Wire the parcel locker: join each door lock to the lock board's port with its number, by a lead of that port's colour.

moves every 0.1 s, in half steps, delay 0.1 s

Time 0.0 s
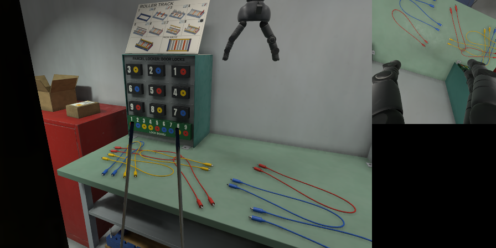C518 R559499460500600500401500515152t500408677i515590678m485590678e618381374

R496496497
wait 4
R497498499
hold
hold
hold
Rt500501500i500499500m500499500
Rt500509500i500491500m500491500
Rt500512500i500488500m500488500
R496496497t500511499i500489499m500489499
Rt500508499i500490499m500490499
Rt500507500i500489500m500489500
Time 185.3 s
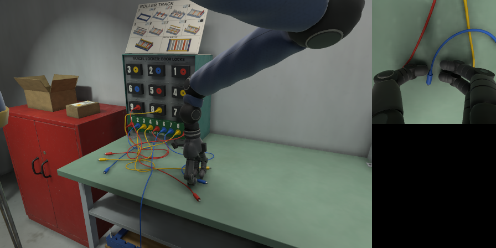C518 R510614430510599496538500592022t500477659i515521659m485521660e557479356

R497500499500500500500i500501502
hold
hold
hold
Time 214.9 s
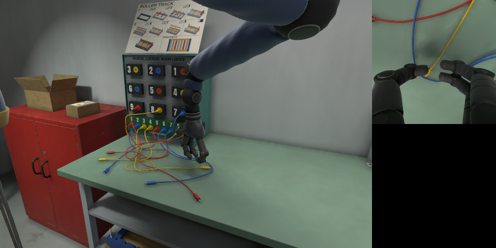C518 R510603451509600499466504594022t500477659i515521660m485522660e554476368

R490508507507556497500e493518508
R491512504505542497500e494504512
R494510505504526498500e497490512
R497504504e498488510
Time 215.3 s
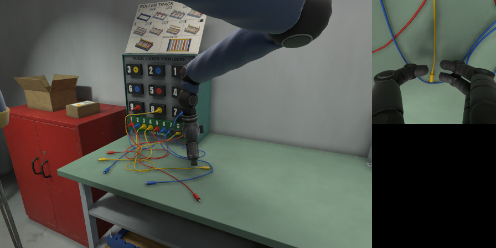C518 R508606452510599500503500600022t500477659i515521660m485522660e552477370

R500502500500502500500e500492504
R500500500
hold
hold
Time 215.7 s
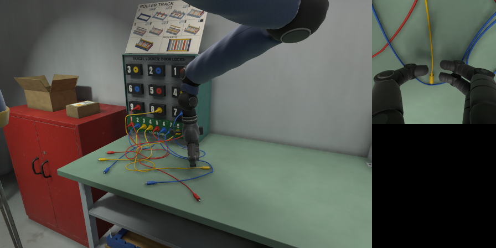C518 R509607453510599500506500600022t500477659i515521660m485522660e552476371

hold
R505502497
R512508497
R522514496500498500500
R528518498t500504500i500496500m500496500
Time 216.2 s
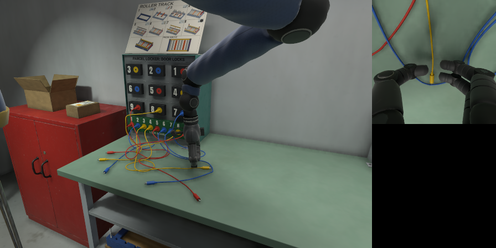C518 R511608452510599499506500600022t500477659i515521660m485522660e553476370

R530520497t500505500
R523520498t500505500i500496501m500496501
R517516499t500504500i500496500m500495500
R508510498t500503500i500495500m500495500
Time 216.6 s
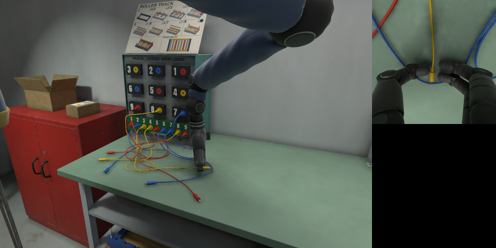C518 R517613452510599499505500600014t500482659i515518660m485518660e553478368

R502502499t500503500i500495500m500495500
Rt500503500i500496501m500495500
Rt500499500i500496501m500501500
Rt500498500i500496501m500501500
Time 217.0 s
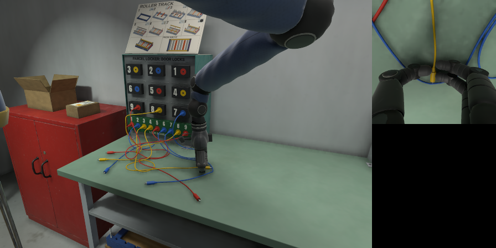C518 R518614452510599500505500600005t500485659i515512659m485513661e553478368

Ri500496501
R496498497i500496501
Ri500496501
Ri500496501
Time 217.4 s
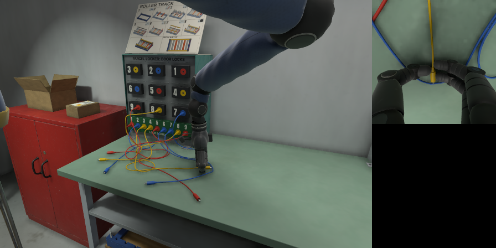C518 R518614452510599500505500600006t500483659i515507659m485514660e553478368

R497500499500498500500t500501500i500499501m500499500
Rt500506498i500498499m500496498
Rt500510495i500495497m500492496
R496498497t500513493i500492495m500489495
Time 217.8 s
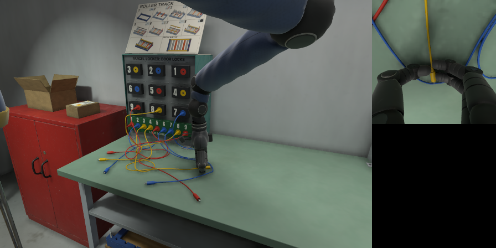C518 R518614452510600500504500600003t500484658i515505659m485513660e553478368

R496486497m500490495
R495472498t500510495i500494497m500491496
R488448503503492501500t500507497i500496498m500493497
R479430503504482505500t500505498i500497499m500495498e513464485
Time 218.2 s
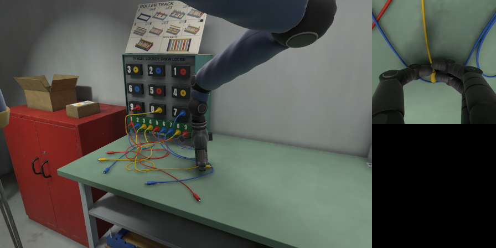C518 R517610452510600500504500600000t500486658i515504659m485513660e554476366

R470412507506472508500m500494498e517454479
R460400514507464510500t500506497i500496498e517456474
R451394519510456511500t500508496i500495497m500492497e515456475
R445392524512454512500t500509495i500494497m500491496e513458476
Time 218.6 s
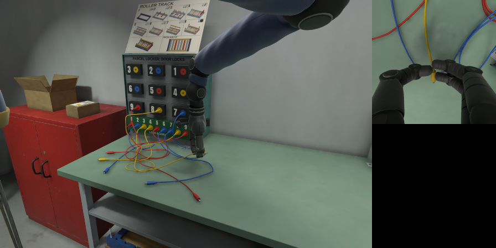C518 R511592455503600507482494598001t500486659i515504660m485513661e558466361

R441392530514452511500t500510494i500493496m500490495e511458481
R439394535516452510500t500511493i500492495m500489494e506460490
R438398543518454509500t500513493i500491495m500488494e503466496
R440398551518454509500e501468502
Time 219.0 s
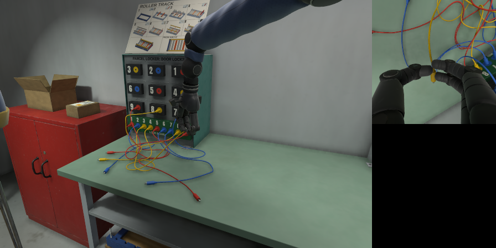C518 R498570462492598517450481585000t500486659i515504659m485513661e559457359

R446406559519454507500e498472510
R452414567520456506500t500513492e496476515
R469424579520464504500
R485442585515470504500i500491494
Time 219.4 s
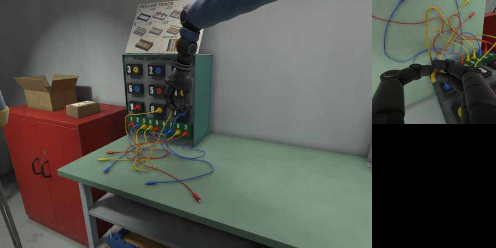C518 R488551475481595526427469561000t500486659i515504660m485513661e558451363

R501464581512480501500t500511493i500492495m500489494
R511484566507488501500t500508495i500495497m500492496
R511494541t500509495i500494497m500491496
R507496523t500506497i500496498m500493497
